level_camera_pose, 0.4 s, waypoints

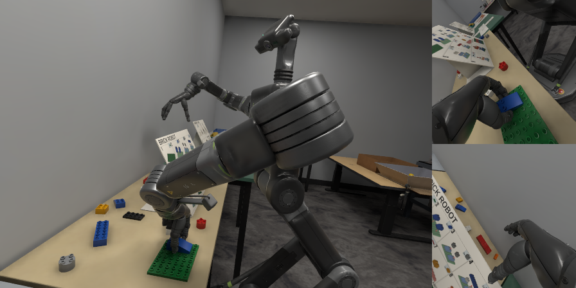R -186 71 1063, 0 100 0, -95 0 -31, 96, tips 15 -12 123, 21 106 124, 4 106 125, -13 107 122, -28 104 102. L -67 366 532, -1 100 0, -15 0 -99, 26, tips 16 -23 124, 24 -65 125, 8 -65 123, -10 -43 56, -22 -42 51. Base. Camera 390, 2 16 99, 100 -10 0
R453518516500600500405500469096t500500500i500500500m500500500r500500500l500500500 L483591383499600500485500401026t500500500i500500500m500500500r500500500l500500500 B500500500

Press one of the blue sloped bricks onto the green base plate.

R453518515501600500405500469096 L483591383500600500485500401033t500504500i500496500m500496500r500501500
